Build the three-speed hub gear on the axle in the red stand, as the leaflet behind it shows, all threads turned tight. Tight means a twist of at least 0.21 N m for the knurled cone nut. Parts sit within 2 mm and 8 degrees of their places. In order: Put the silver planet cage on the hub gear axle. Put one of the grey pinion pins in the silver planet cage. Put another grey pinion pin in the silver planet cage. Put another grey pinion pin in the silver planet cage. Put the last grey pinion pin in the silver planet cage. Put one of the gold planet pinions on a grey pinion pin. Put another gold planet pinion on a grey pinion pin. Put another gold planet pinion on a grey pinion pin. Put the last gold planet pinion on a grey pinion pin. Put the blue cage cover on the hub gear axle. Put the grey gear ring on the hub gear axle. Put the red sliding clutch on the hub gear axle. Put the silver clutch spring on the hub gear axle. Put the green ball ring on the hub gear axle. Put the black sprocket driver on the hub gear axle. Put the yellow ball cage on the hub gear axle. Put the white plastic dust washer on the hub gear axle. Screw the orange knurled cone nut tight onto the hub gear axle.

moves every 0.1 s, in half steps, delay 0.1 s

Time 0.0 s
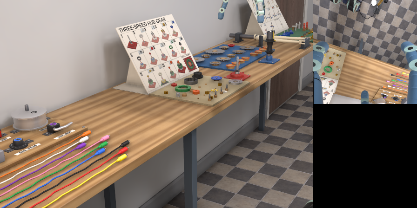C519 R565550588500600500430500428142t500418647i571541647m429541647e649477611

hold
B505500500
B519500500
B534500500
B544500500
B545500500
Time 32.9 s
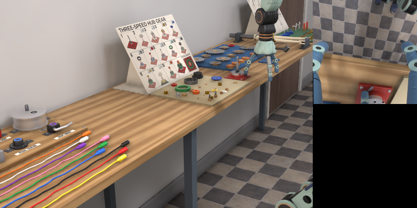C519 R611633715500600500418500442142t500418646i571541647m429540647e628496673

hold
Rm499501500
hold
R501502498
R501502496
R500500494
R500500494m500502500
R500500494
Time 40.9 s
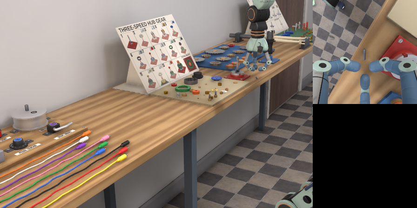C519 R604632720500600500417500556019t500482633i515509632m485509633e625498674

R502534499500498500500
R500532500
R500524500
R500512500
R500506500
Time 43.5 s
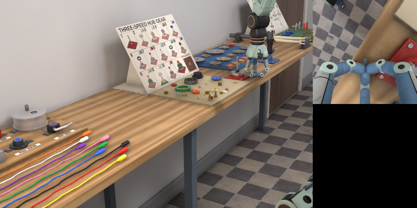C519 R604638720500600500416500555001t500492633i508506633m494504632e624501677

hold
R500494500
R501486502
R501478510
R502472520
R499468535500502500500
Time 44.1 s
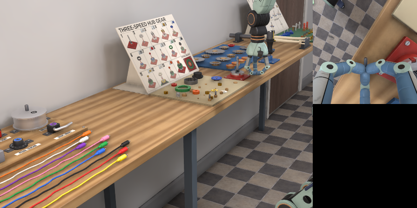C519 R604634722500600500416500555001t500492633i508506633m494504632e625499676

R496466551500508500500
R487466558500522500500i496495497
R479470558500536500500
R473478553500550500500
R471484543502556499500
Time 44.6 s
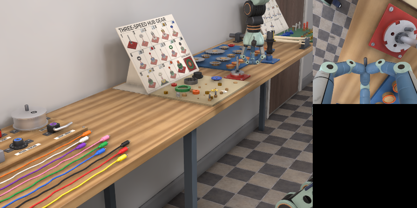C519 R601626734500600499426501568001t500492633i508506633m494504632e626501678

R466488534502560499500
R464490529500562500500
R463494523501564502500
R462496519501566502500
R460498513500566500500
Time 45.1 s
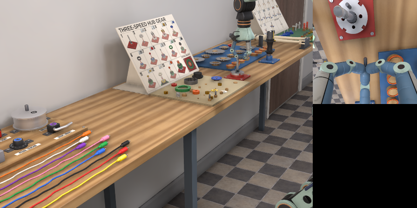C519 R591623744500600500481500598001t500492633i508506633m494504632e622507682

R457498510500566500500
R455500502500564500500
R454502498502562499500
R452502491502560501500
R448502485501558502500
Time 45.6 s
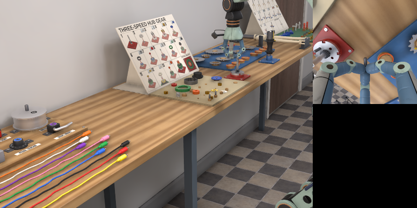C519 R579623745501600500541500591001t500492633i508506633m494504632e616512683

R444504478501554502500
R442506472500550500500
R442506462500544500500
R439506453501538502500
R439506446501528502500
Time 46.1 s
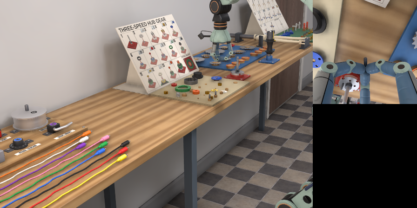C519 R563624738500600500578500562001t500492633i508506633m494504632e608514679

R440506440500520500500
R447504442498512501500
R456504448
R467504457
R476502467500500500500
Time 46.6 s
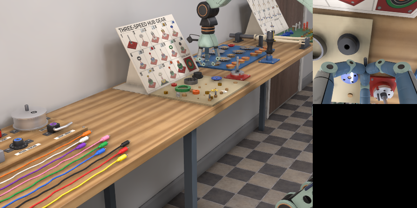C519 R549625724500600500586500551001t500492633i508506633m494504632e602514674

R483500476
R489502484
R493502491
hold
Rt500504498i496494496
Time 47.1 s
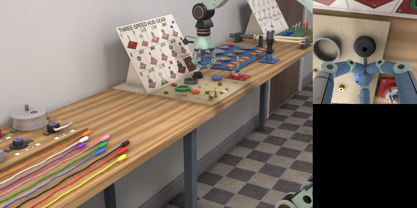C519 R545626718500600500586500551001t500492633i508506633m494504632e600514671

hold
R502502499500502500500
R500508500
R496516501500504500500
R496520501t500505497i495494495m504497497
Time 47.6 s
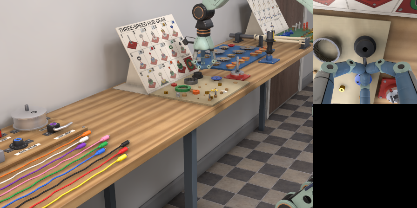C519 R545627718500600500587500550001t500492633i509505633m494504632e600515671

R498520501
R498516501
R500510500
hold
hold
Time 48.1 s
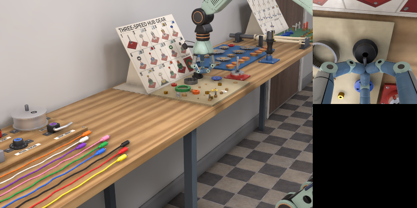C519 R544631718500600500587500549001t500492633i509505633m495504632e599517672

hold
hold
Rt500504497i495495496m503498497
Rt500501499i498498499m501499499
Rt500499500i501501500m499501500
Rt500497500i503502500m497502500
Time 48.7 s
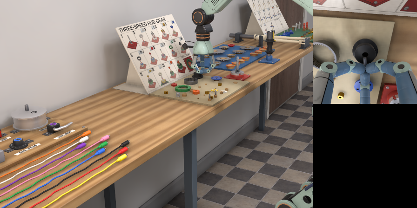C519 R544631718500600500587500549001t500491633i509506633m494504632e599517672

Rt500495500i505503500m495503500
Rt500494500i505502500m494503501
Ri502501500
hold
Rt500500499i499499499
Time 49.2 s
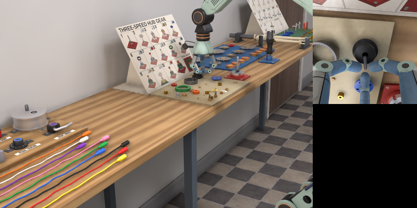C519 R544631718500600500587500549014t500485633i514508633m488507633e599517672

R500498500
R500492500
R500482500
R500474500
R500466500
R500460500
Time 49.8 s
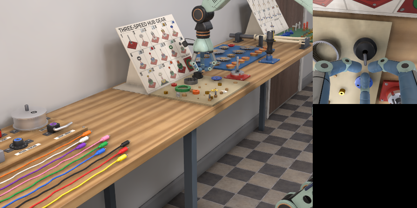C519 R544628718500600500587500549013t500485632i513507632m488507633e600515671

R500466500
R500476500
hold
R500496500
hold
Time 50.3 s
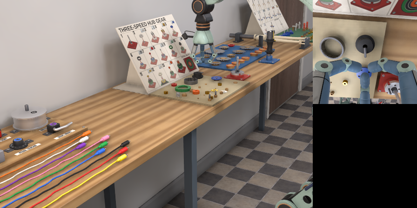C519 R544620718500600500587500549013t500485632i513507632m487507633e602512670

hold
Rt500500501i500500501
Rt500492507i507504507m493504507
Rt500475515i525514516m475514516
Rt500453515i543525515m456525515
Rt500446506i544525507m456525507
Rt500461499i534520498m466520498
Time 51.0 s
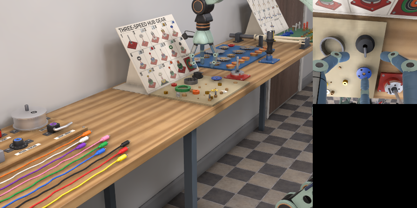C519 R544620718500600500587500549105t500438650i552530650m448530650e602512670

Rt500480496m481511496
Rt500493498
Ri503502499
hold
hold
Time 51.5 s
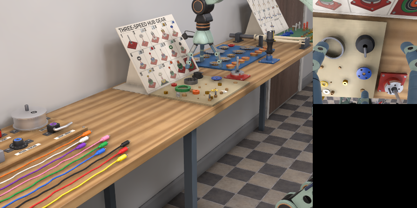C519 R544620718500600500587500549142t500418647i571541647m429541647e602512670

R500500500501502502500t500506500i495497500m505497500
Rt500513500i490494500m510494500
R500502500503504503500t500512500i490494500m510494500
R502502499504506505500t500509500i491495500m509495500
R502500499504508507500t500506500i491495500m510494500
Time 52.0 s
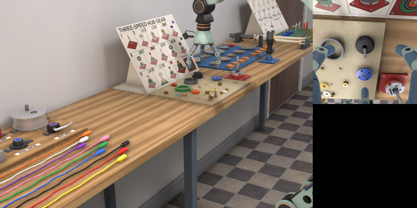C519 R544620718497600502589502546120t500432647i559534647m441534647e602510669

R502500499503510510500t500504500i490494500m510494500
R502502499503510510500t500505500i491495500m509495500
R503504497505510511500t500506500i490494500m510494500
R503504497506512513500t500508500i490494500m510494500
R504502499506514515500t500508500i490494500m510494500
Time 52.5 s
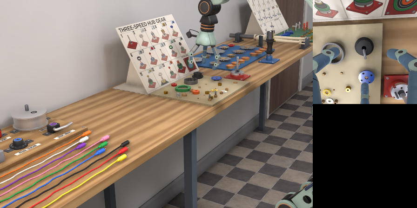C519 R545621718489599506592508538094t500440647i546527647m454526647e605507668

R504502499504516515500t500509500i490494500m510494500
R503502497505516517500t500508500i490494500m511494500
R505506496505516517500t500508500i489494500m511494500
R505504496503518520500t500511500i489494500m511494500
R503504497504518522500t500512500i489494500m511494500
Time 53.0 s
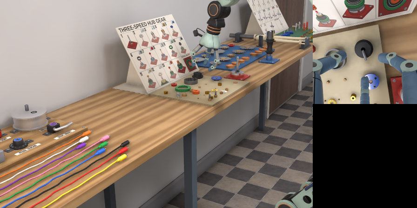C519 R545622717475596513595521524061t500454647i531518647m470517647e609502666

R504504499504518522500t500512500i489493500m511493500
R503504497502516520500t500513500i489493500m511494500
R503504497502516520500t500513499i494497499m506497499
R501504498501514518500t500513499i495497499m504498499
R502502499502510514500t500505500m503498499
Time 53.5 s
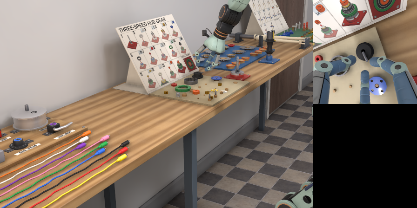C519 R546623717459589521591540510026t500474647i516509647m484510647e612499665

R502502499501508512500t500502499i493496498m507496498
R502502499500510515500t500504500i499500500m501499500
R502502499500512516500
R502504499500512516500
R502504501499512519500i498499499m501499499
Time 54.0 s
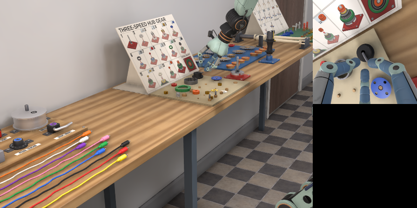C519 R547623716450583526586551501016t500482646i513508646m487508646e613499665

R502504501500514523500t500501500i501500500m499501500
R504504499501516525500t500501500
R504504499498514523500
R504504499498512523500
R504504501498512521500
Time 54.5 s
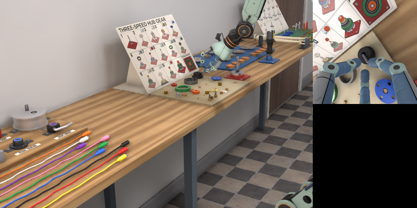C519 R547624716438571533573568490017t500483646i514508646m486508646e613500667

R504504499498512521500
R503504497498510521500
R503506497497508519500
R502504499497508518500
R504504499496508516500
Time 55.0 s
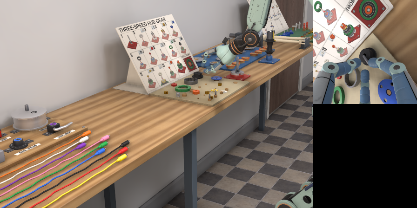C519 R548625716429559538557580482017t500483646i514508646m486508646e611504671

R504504499497506513500
R502502499497504513500
R500502500499504511500
R500502500498502507500
R499502498499502504500
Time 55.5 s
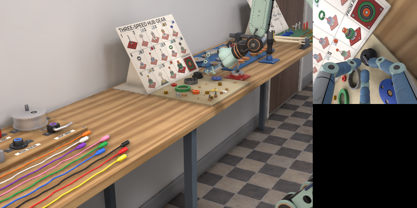C519 R548625716424551540546586477017t500483646i514508646m486508646e609508674

hold
R500500500501500502500
hold
hold
hold
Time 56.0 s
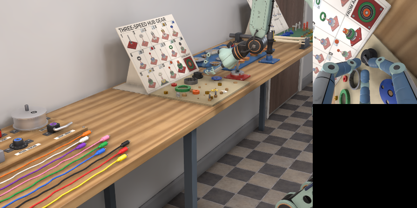C519 R548625716424550541544587477017t500483646i514508646m486508646e609509675

R494510502
R489518505498502501500
R486518508
R486514508
R489510505
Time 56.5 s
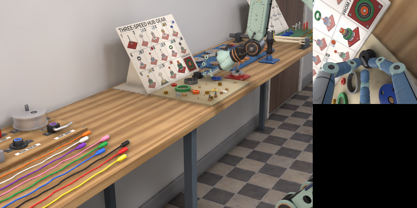C519 R546629717424550541544587476017t500483646i514508646m486508646e607512676

R493504504
R498502501
hold
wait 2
R498502501
Rt500504500i496498500m503498500
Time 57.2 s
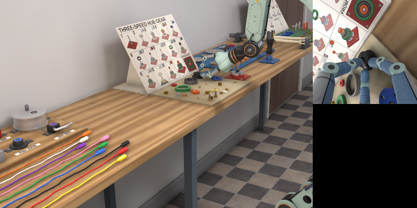C519 R545630718424550541544587476017t500483646i514508646m486508646e606513676

hold
Rt500504500m503498500
Rt500504500i496498500m503498500
Rt500504500i496498500m503498500
Rt500504500i498499500m504498500
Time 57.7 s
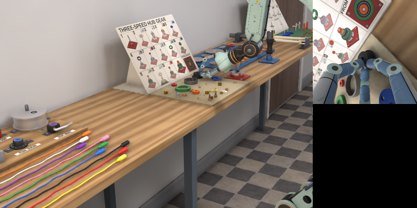C519 R545630718424550541544587476007t500489646i510506647m490506646e606514676

Rt500499500i501500500m504498500
Rt500502499i497498499m502499499
Rt500507496i491495495m506496495
Rt500509496i488494494m508495495
hold
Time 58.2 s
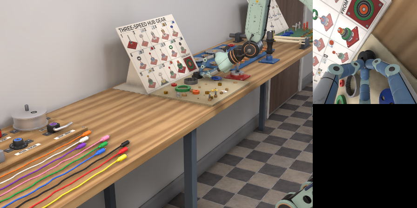C519 R545630718424550541544587476003t500490646i508505646m492504646e606514676

Ri491495495
Rm509495495
Ri491494494
Ri490494494
Rt500508496m509495494
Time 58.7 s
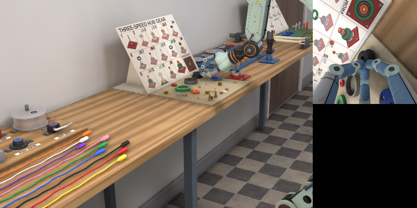C519 R545630718424550541544587476002t500491646i508504646m492504646e606514676

hold
Rm510495494
Ri489494493
R500498500t500509495i489493493
R500494500
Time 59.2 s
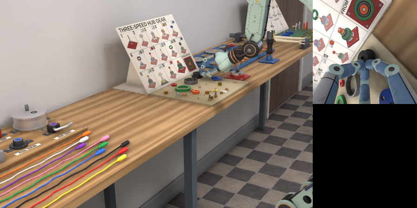C519 R545630718424550541544587476002t500491646i508504646m492504646e606514676

R500488500m511494493
R500480500i488493492
R500474500
R500472500t500509495
R498472501m511494493
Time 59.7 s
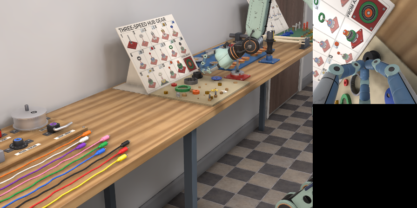C519 R545624718424550541544587476001t500491646i507504646m492504645e608509674

R500478500
hold
hold
hold
hold
R501492502501498498500
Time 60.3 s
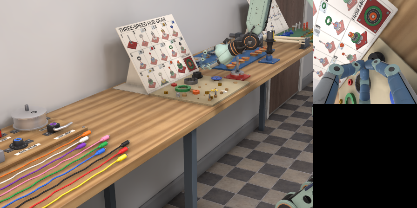C519 R545622718424550541544587476001t500491646i507504646m492504645e610506672

R501484504503496495500
R504476507508492492500
R508470508512484484500
R513468511518472476500
R516468512525462470500
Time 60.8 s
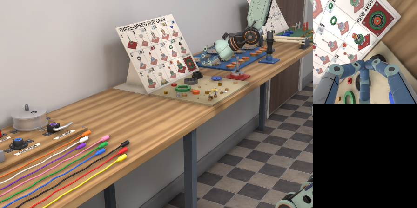C519 R546617719425553539551584484001t500491646i507504646m492504645e613502670

R519470516532454464500
R520474513533448464500
R521476515533442464500
R523480514534438466500
R523484514535436468500
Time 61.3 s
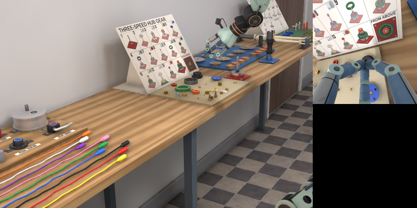C519 R551609723431569521571558541001t500491646i507504646m492504645e623494667

R522486513533434470500
R522488511532432472500
R524488512534430472500
R524490510530428475500
R524492510529426477500
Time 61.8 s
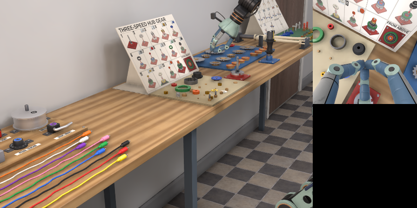C519 R558605726442582506542523588001t500491646i507504646m492504645e625493668

R524494512528426480500
R524494512526424480500
R524494510524424483500
R524494510523422485500
R524496510521420486500
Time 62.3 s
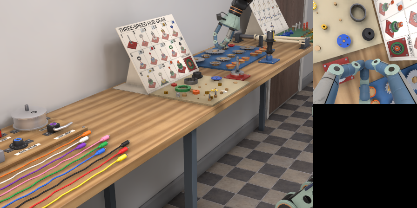C519 R565603728460591493474496596001t500491646i507504646m492504645e625495671

R524498510519418486500
R521500509516418489500
R523502508512416492500
R523502508511416495500
R525502508510416497500
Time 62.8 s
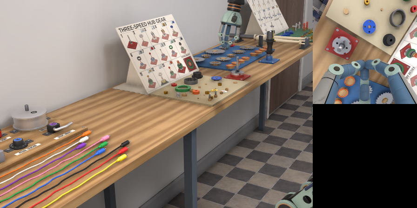C519 R572603731481597483409489540001t500491646i507504646m492504645e623500675

R525506508509416502500
R527508507507416504500
R526510505507414509500
R528516503506416513500
R529522500506418513500
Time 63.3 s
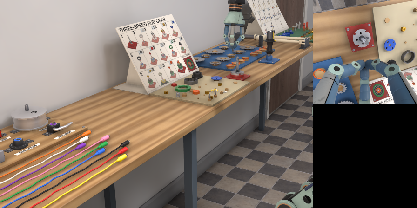C519 R579605733491598480406485469001t500491646i507504646m492504645e622502677

R529530498508424514500
R525542491505446511500
R518550483504466505500
R507554479501482504500
R498548478
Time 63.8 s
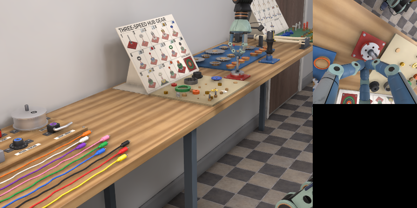C519 R587616730493598480443479420001t500491646i507504646m492504645e623504680

R495534483
R497520490
R498510494
hold
hold
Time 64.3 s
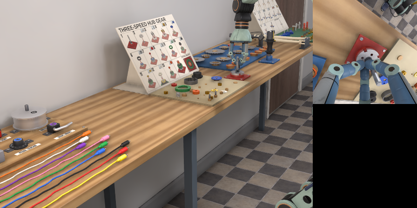C519 R586623726492598479444479420001t500491646i507504646m492504645e622505680

hold
R501502502501500502500
R500506500499500504500
R500508500
R500510500499500504500
R500510500
